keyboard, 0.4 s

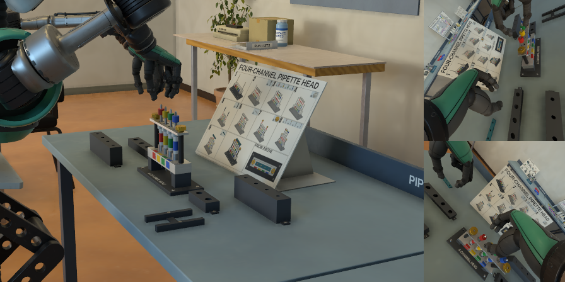R -128 325 1790, 2 100 0, 74 -2 67, 34, tips 15 22 125, 24 71 126, 6 71 125, -10 41 66, -22 39 60. L -182 352 1993, -1 100 0, -90 0 45, 30, tips 15 -24 124, 24 -69 125, 6 -69 125, -10 -40 66, -21 -39 59. Base. Camera 548, 0 24 97, 100 0 0

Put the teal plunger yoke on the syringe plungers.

R> d41 r4 s73 q14 L> d11 f49 w68 q16
